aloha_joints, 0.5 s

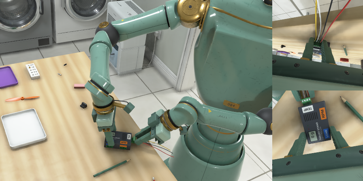R joints 47 61 -47 96 114 -104 129, 451 -356 836, -7 24 -97, 95 31 1, 59. L joints 44 -17 -64 72 47 -71 15, 413 -269 825, 20 -64 -74, 95 31 -1, 19. Torso joints 298. Camera 1184 -91 1658, -76 -21 -62, -35 93 12
[0.762, -0.302, -1.112, 1.254, 0.828, -1.233, 0.265, 0.18, 0.827, 1.073, -0.815, 1.668, 1.997, -1.807, 2.249, 0.54, 0.298]

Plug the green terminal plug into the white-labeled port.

[0.750, -0.318, -1.119, 1.230, 0.780, -1.211, 0.296, 0.00, 0.827, 1.067, -0.817, 1.663, 2.012, -1.809, 2.248, 0.42, 0.298]
